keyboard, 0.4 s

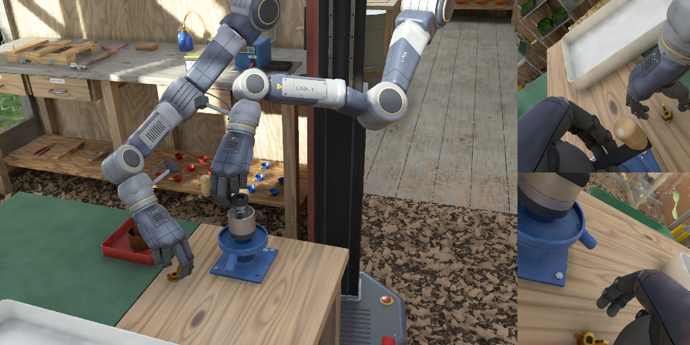R -215 684 891, 0 100 0, 70 0 -72, 56, tips 15 11 125, 23 83 126, 6 81 126, -10 40 66, -21 39 59. L -99 556 945, -7 100 3, 31 -1 95, 11, tips 15 -32 124, 23 -58 126, 6 -58 125, -10 -43 56, -22 -42 51. Base. Camera 723, -2 47 88, 100 5 0

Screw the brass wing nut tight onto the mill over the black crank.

R> a3 f22 q1 x20 thumb 0 3 0 index 0 -8 0 middle 0 -6 0 L> d1 f4 x11
